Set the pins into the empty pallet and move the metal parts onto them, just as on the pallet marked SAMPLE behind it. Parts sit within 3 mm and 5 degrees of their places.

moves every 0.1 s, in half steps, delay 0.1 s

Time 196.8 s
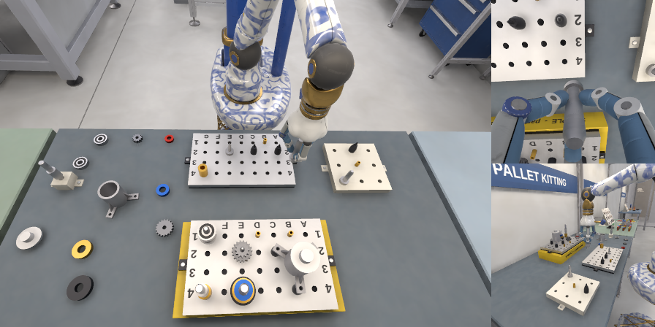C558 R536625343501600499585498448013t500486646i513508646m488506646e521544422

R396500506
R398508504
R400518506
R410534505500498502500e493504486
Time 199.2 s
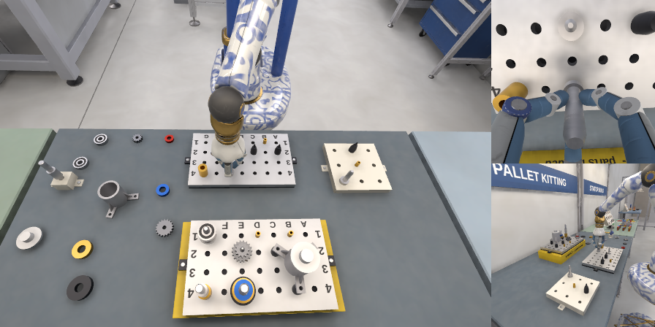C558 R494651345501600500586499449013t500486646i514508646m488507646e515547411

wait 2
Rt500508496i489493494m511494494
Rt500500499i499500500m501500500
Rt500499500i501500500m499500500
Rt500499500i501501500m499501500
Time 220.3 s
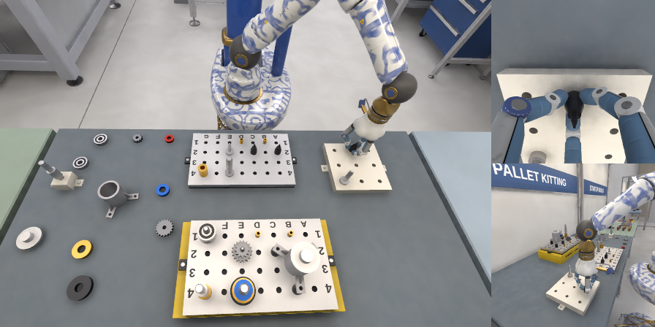C558 R599657371500600500588500453016t500485646i515509647m486508646e554557428

R494454496
R473454492t500513494i483490490m515492491
R445462483t500514493i481489489m517491490
R420472475t500516491i479487486m519489488
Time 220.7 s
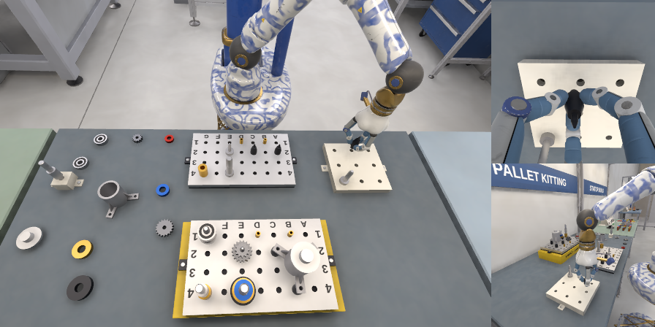C558 R595648370501600499588499453016t500485646i515509647m486508646e550554429

R406484469t500517491i478487486m520489488
R402492470
R398498468502502502500e464486494
R398500468e470490494
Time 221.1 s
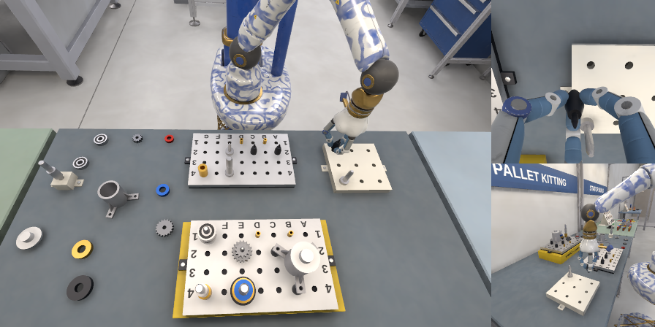C558 R574645363501600499588499452016t500485646i515508647m486508646e539548428

R400500468
R400500468
R400502468
R400504468
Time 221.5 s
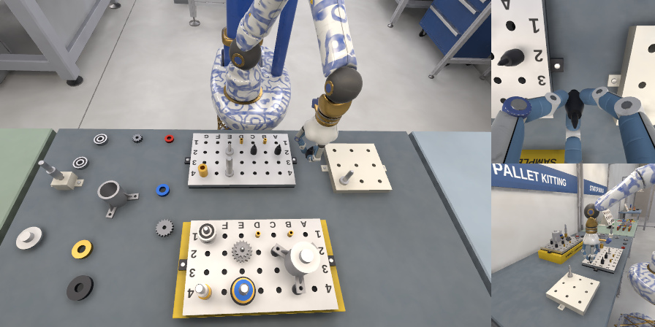C558 R552645356501600500588499452016t500485646i515508647m486508646e532546425

R400506468
R404510470
R412518473e494508472
R435524480e502510474
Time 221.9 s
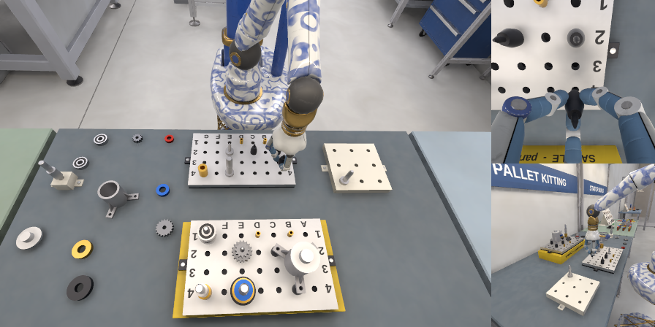C558 R531647349501600500588500452016t500485646i515508647m486508646e527546421

R463528488
R484520495
hold
R500500500
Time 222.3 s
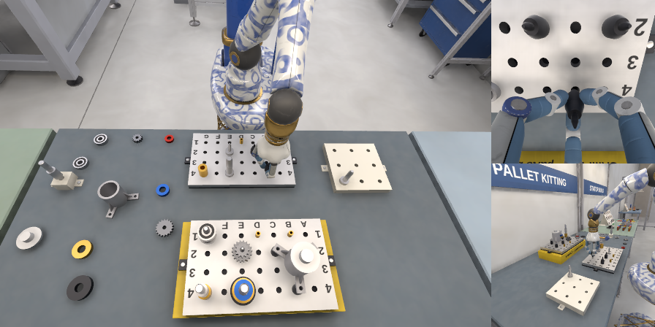C558 R523652346500600500588500452016t500485646i515508647m486508646e527548416

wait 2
R502504500498502498500
R504508502498502496500
R502508502
R500506500
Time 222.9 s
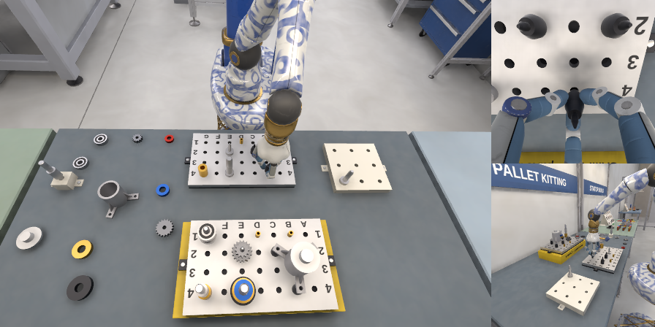C558 R524653346501600499587498451016t500485646i515508647m486508646e527548416

R500506500
R500508500
R500512500
R500514500
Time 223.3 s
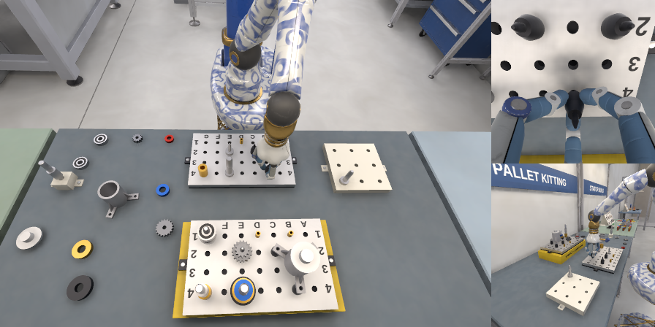C558 R524655346501600499587498451016t500485646i515508647m486508646e527548415

R500512500
R500506500
hold
R500500500
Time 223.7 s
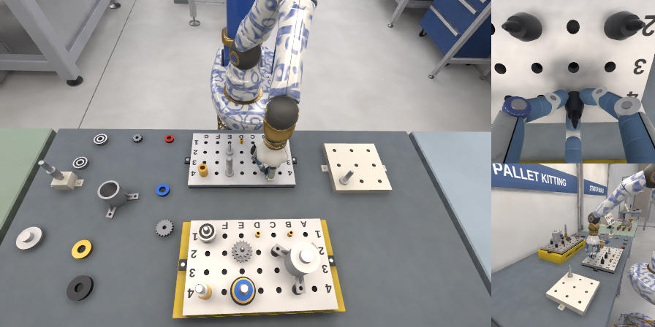C558 R524657346502600499587498451016t500485646i515508647m486508646e528549414

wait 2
Rt500508496i488493494m511494495
Rt500499500i499500500m501500500
Ri501500500m499500500
Rt500499500i501501500m499501500
Rt500499499i501501499m499501499
Rt500498500i502501500m498501500
Rt500492500i506504500m493504500
Ri505503500
Rm496502500
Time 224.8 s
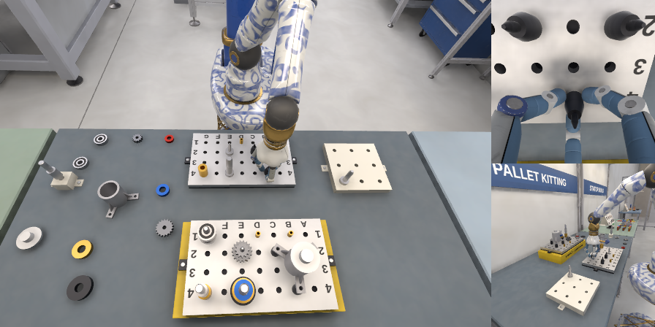C558 R524657346502600499587498451025t500480646i519511647m482510646e528549414

hold
hold
hold
R500486500
R500470500
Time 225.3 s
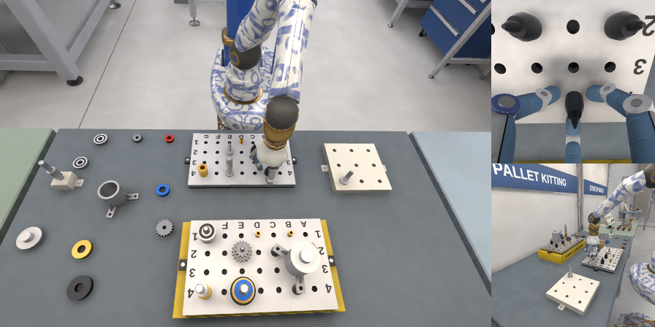C558 R524657346501600499587498451034t500475646i522513647m478512646e528549414

R502452500
R506442500
R528444498
R554454495
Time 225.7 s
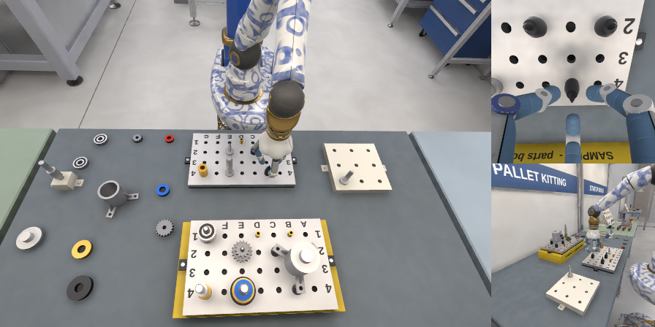C558 R525646346502600499587498451034t500475646i522513647m478512646e525547418

R576464492500498502500
R590472491e536510500
R598480490502498500500e544516493
R600486490e543520489
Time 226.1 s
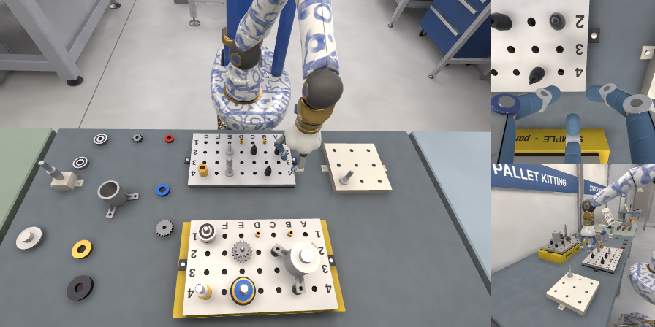C558 R543639345501600499588499452034t500475646i522513647m478512646e529547420

R598488490500498500500e543522487
R600490492500498500500e545524487
R602494490
R598498490500500500500
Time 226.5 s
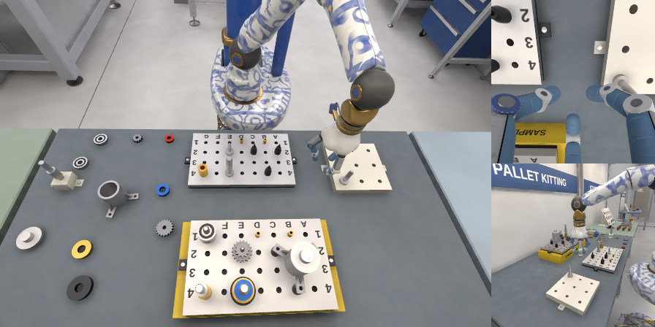C558 R564636343500600500588500453034t500475646i522513647m478512646e539552418

R592504493
R580512493500498500500
R550518495
R524522497
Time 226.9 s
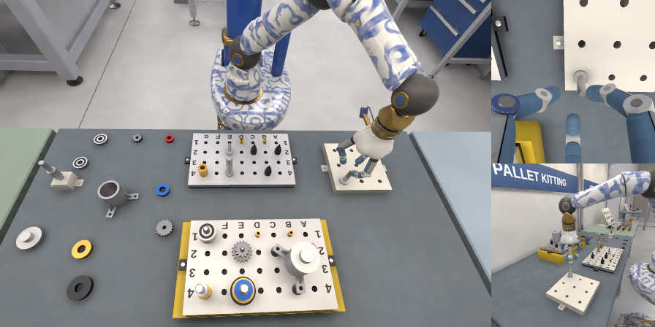C558 R583638341499600500589501454034t500475646i522513647m478512646e549559414

R508514500
hold
hold
hold
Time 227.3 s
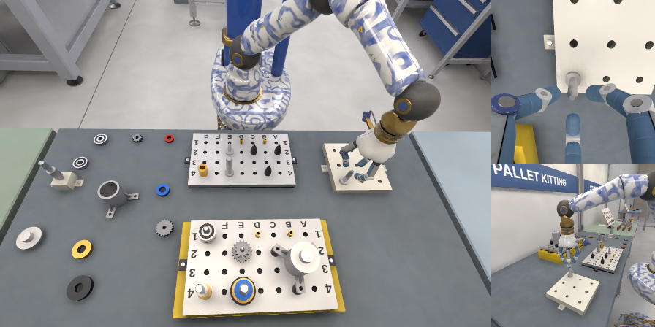C558 R585640341499600500589501454034t500475646i522513647m478512646e551561412

R498514496500500498500
R498530494
R496544496
R498550500e514512497
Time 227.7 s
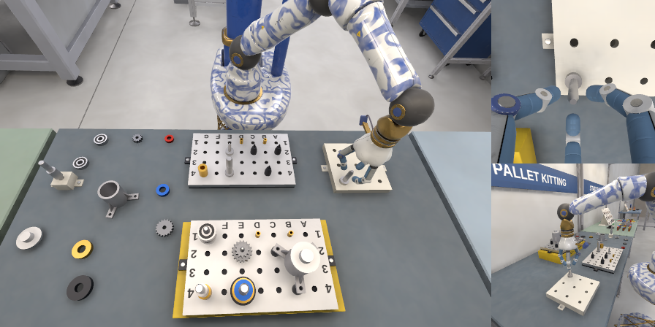C558 R585645340500600500589500454034t500475646i522513647m478512646e551562412

R498540500
R500526500
hold
hold
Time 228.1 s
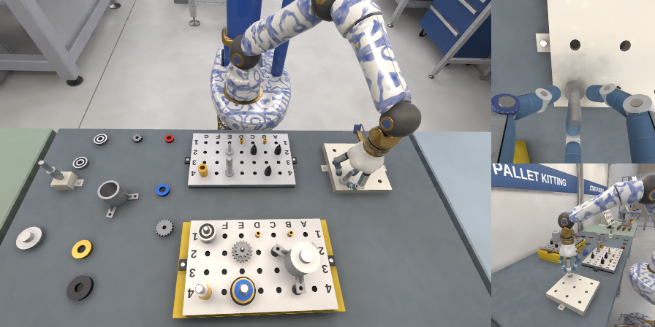C558 R584652340500600500589500454034t500475646i522513647m478512646e553564411

hold
R500500500
Rt500502500i497498500m502499500
Rt500504500i495497500m504498500
Rt500504500
Rt500504500i495497500m504498500
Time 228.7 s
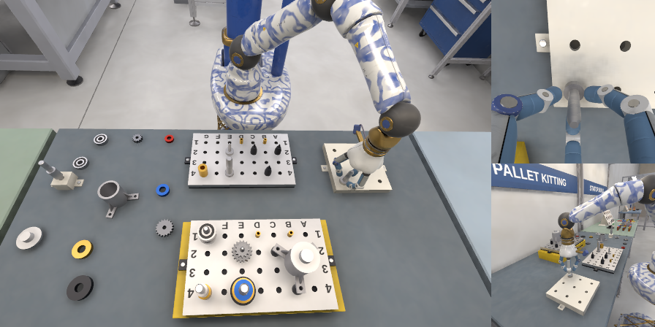C558 R584653340500600500589500454029t500478646i519511647m480511646e553564411

Rt500504500i495497500m504498500
Rt500504500i495497500m504498500
Rt500504500i495497500m504498500
Rt500504500i495497499m504498500
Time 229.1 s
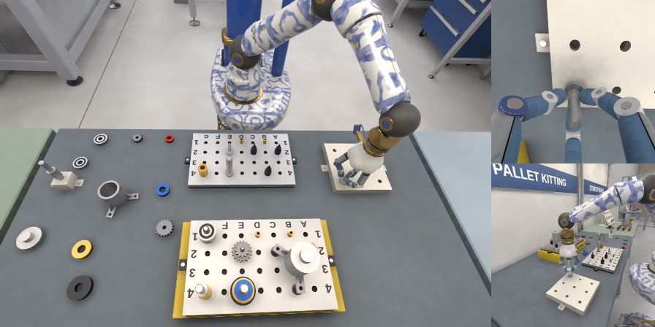C558 R585652340500600500589500454018t500483646i514508647m485509646e553564411

Rt500504500i499499499m504497500
Rt500504500m504497500
Rt500499500m504497500
Rt500503499i495497498m504498498
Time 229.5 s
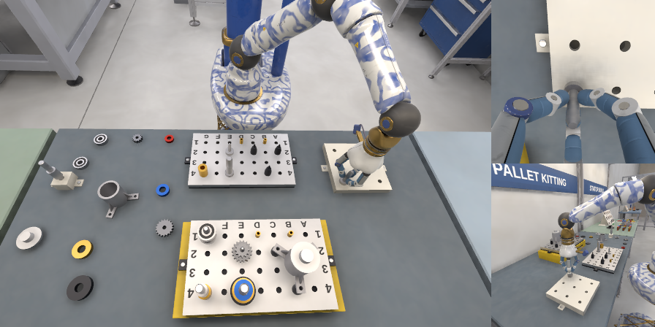C558 R585652340500600500589500454012t500486647i513507647m488507647e553564411

Rt500509495i487493493m511494493
Rt500513493i483491490m514492490
R500496500t500512494i484491491
R500486500
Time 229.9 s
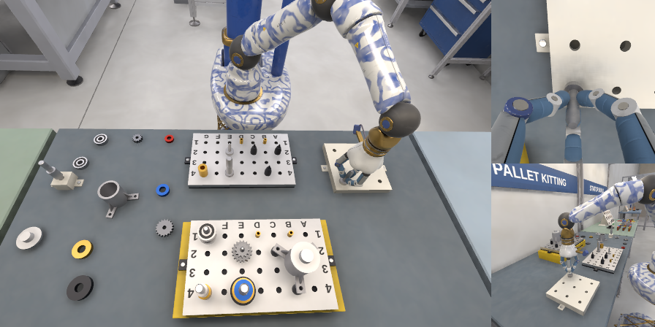C558 R585653340500600500589500454009t500487646i511507646m490506646e553564411

R498472500i485491491m513493492
R496456502
R490444503t500512494i484490490m514492491
R469438510t500513493i482489488m516491489
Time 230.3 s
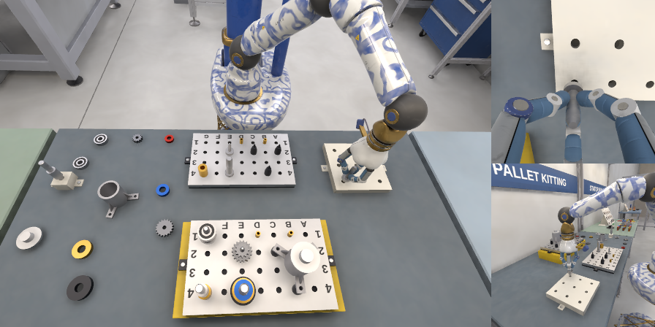C558 R584645341500600500589500454009t500487646i511506646m490506646e552562412

R445440517t500515492i480488487m518490488
R421454525t500516491i480487486m519489487
R408470529e446456539
R402484532m519490487
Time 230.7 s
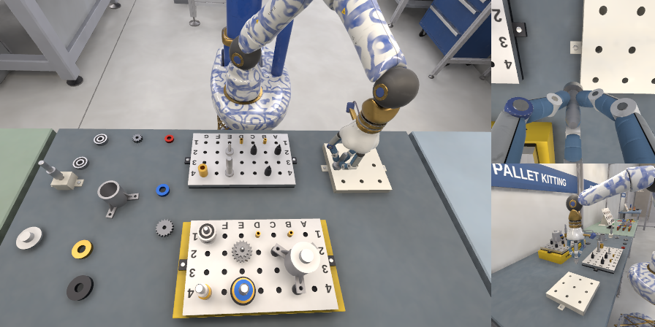C558 R571635345501600500589499454008t500487646i511506646m490506646e543554417

R402492534
R400496532
R398498532
R400498532
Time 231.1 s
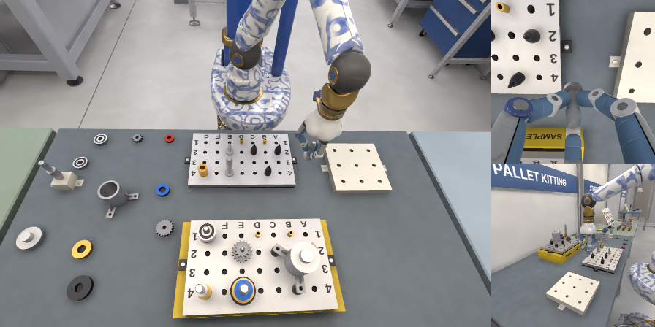C558 R549633351501600500589499454008t500488646i511506646m490506646e529546425

R400498532502502502500
R400498532
R400500534
R400498534
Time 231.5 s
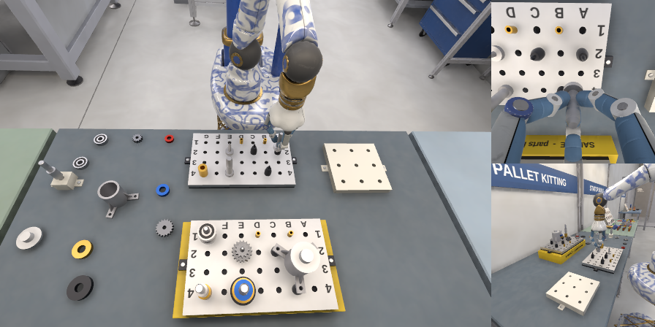C558 R527633358501600500588499453008t500488646i511506646m490506646e515541432

R400498532
R400500530
R400500532
R400500532500502502500e454500531
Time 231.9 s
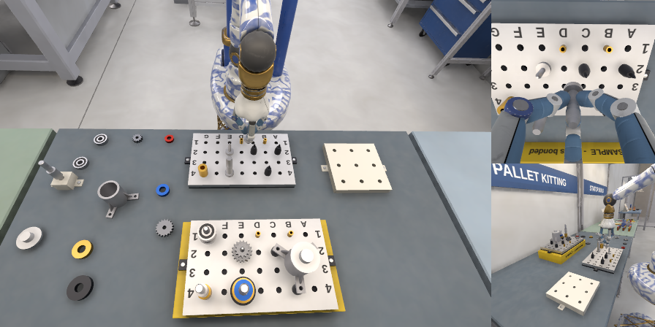C558 R505633365501600500588499453008t500488646i511506646m490506646e503540439

R400504532e461502526
R402514530e475502517
R408526529e490502505
R423542525502500502500e513500483
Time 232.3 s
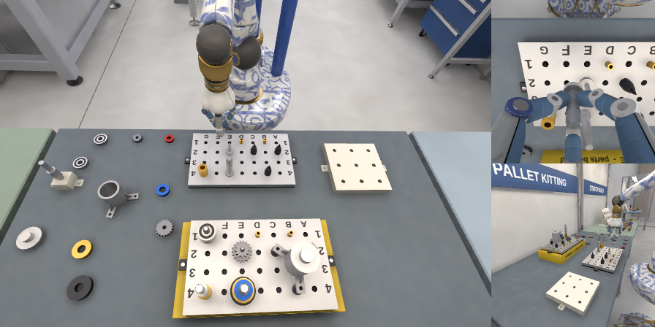C558 R484635372501600500588499452008t500488646i511506646m490506646e494540445

R443552517
R469548510
R486534505
R494518500
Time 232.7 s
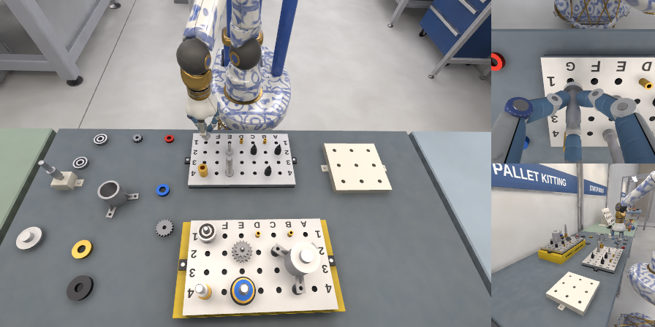C558 R474645375500600501588500452008t500488646i511506646m490506646e500540439

hold
hold
hold
R498504500
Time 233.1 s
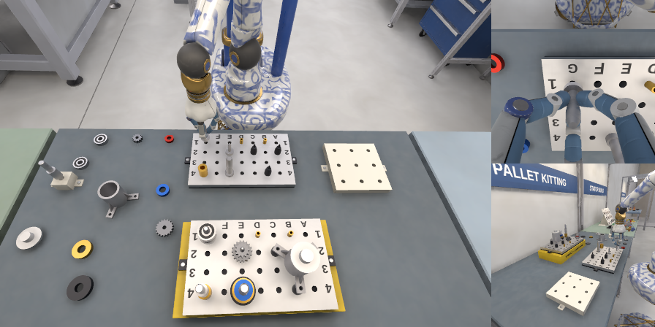C558 R473647375500600501588500452008t500488646i511506646m490506646e503540436

R498508498502502500500
R498510498
R500508500502500500500
R500506502
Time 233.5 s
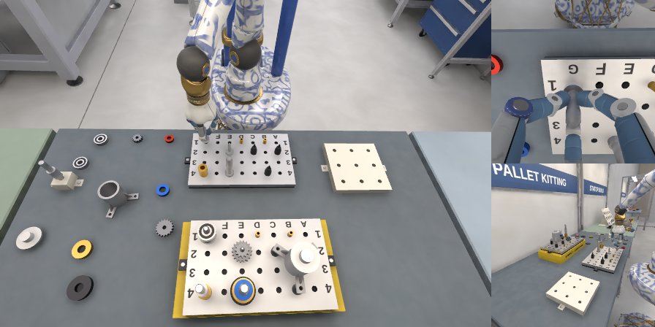C558 R473649375500600502587501451008t500488646i511506646m490506646e506540433

R500508500i481486486m518490488
R500512500
R500514500
R498510500e513504483
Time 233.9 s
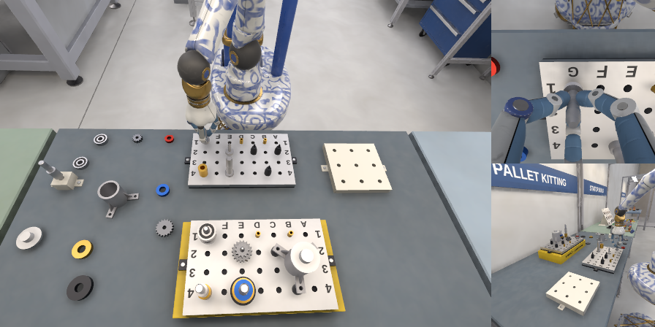C558 R473651375500600502587501451008t500488646i511506646m490506646e508541430

R500506500e511502489
hold
hold
hold
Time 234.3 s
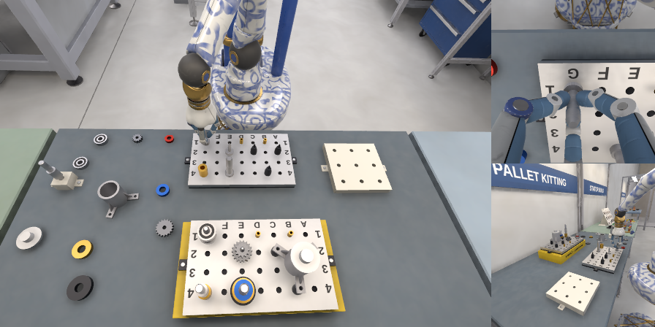C558 R473653375500600502587501451008t500488646i511506646m490506646e510541428

Rt500508496i490493494m510495495
Rt500500499i499500500m501500500
Rt500499500i501500500m499500500
Rt500499500i501501500m499501500
Rt500498500i501501499m499501499
Ri502501499m498501499
Rt500494500i505503500m494503500
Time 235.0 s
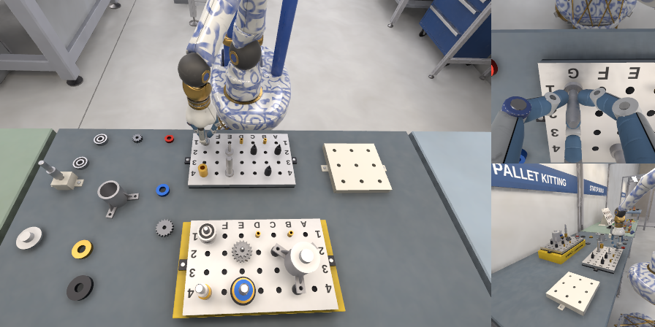C558 R473652375500600502587501451013t500485646i513508646m488507646e510541428

Rt500495500
hold
hold
hold
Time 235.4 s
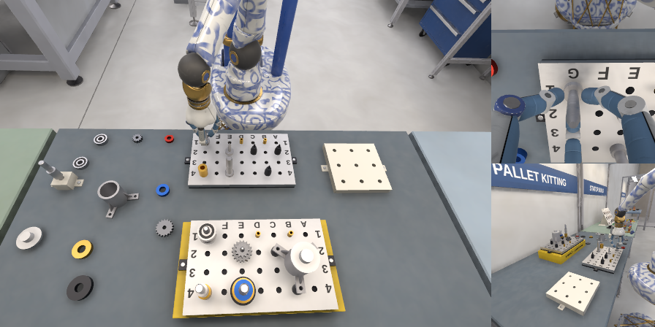C558 R473652375500600502587501451024t500479646i517510646m483510646e510541428

hold
R500484500t500494500i506503500m494503500
R500468500t500488500i511506500m489506500
R500454498t500484500i514508500m486508500
R497446490
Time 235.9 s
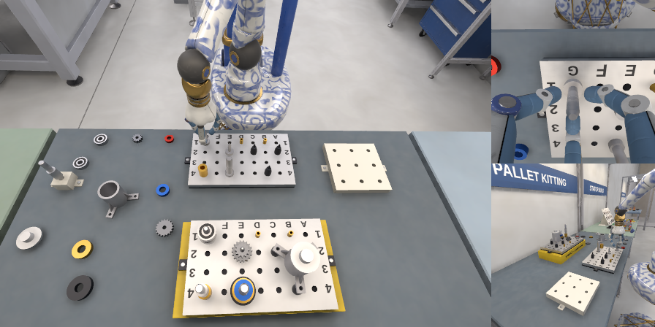C558 R473649375500600502587501451035t500474646i522513646m478512646e507540432

R488454471
R481470445500502500500m497502500
R475490419
R468504406500502500500
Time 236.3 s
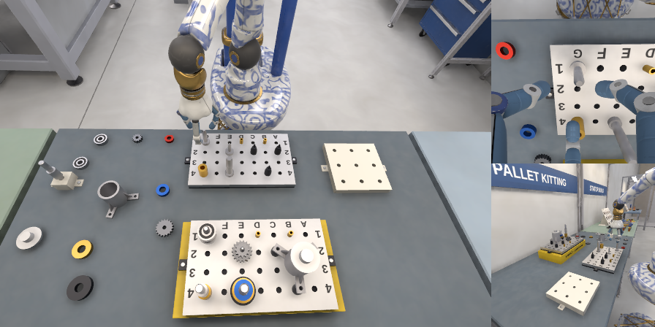C558 R471639369500600502587501451059t500462646i532519646m468518646e509541430

R464516400498504500500e525554376
R466520400e506556389
R466522402498502500500e488558403
R464522402496504500500e477560413
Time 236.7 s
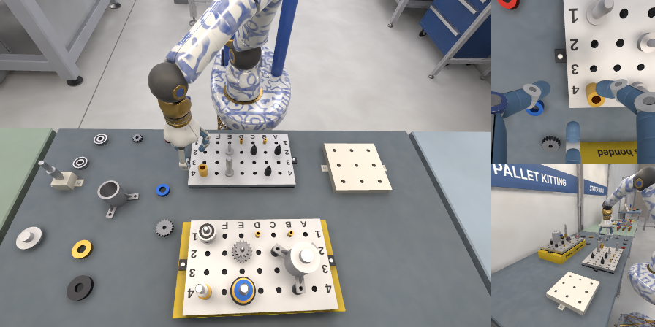C558 R464642347500600502586501449059t500462646i532519646m467519646e516552403

R464522400496504500500e471562422
R466522400496504500500e464566428
R466524402496504500500e456570434
R466526404e450576439
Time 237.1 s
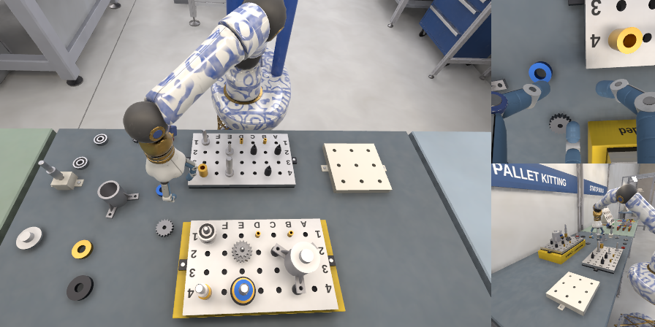C558 R457646326500600502585501447059t500462646i532519646m467519646e509567384

R469532410496502500500
R473538421496504500500
R481536447
R490530473
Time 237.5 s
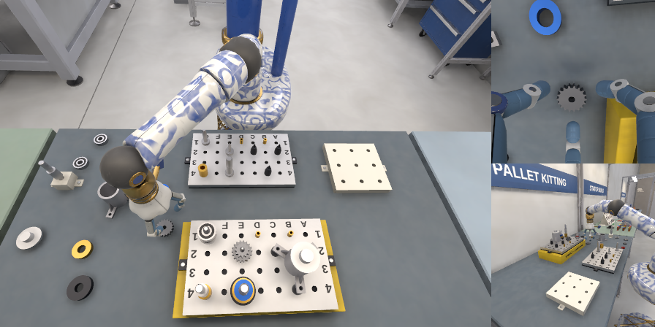C558 R451653307500600502584501446059t500462646i532519646m467519646e497584372

R497516490
hold
hold
hold
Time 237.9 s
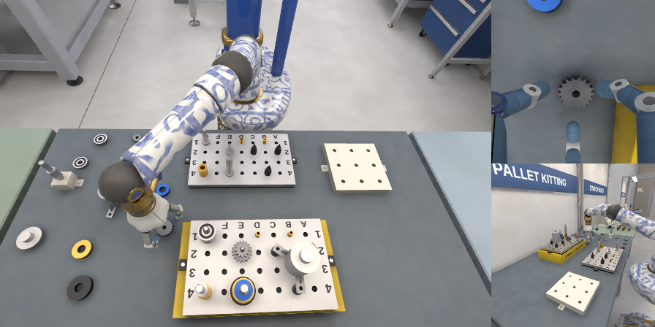C558 R450657303500600501584500445059t500462646i532519646m467519646e495588370

hold
R502514500498498500500
R504526498498496500500
R504528498
